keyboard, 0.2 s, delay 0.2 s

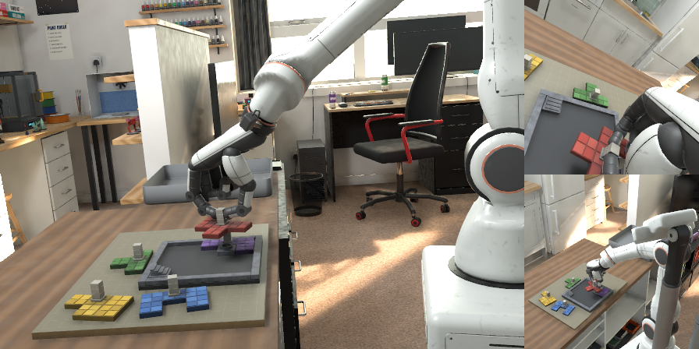R -99 297 996, -1 100 2, -90 -2 43, 0, tips 23 49 154, 26 80 157, 9 61 97, -13 57 86, -29 54 77. Camera 389, -2 21 98, 100 7 0

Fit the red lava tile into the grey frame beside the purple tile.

> a1 f1 s5 q6
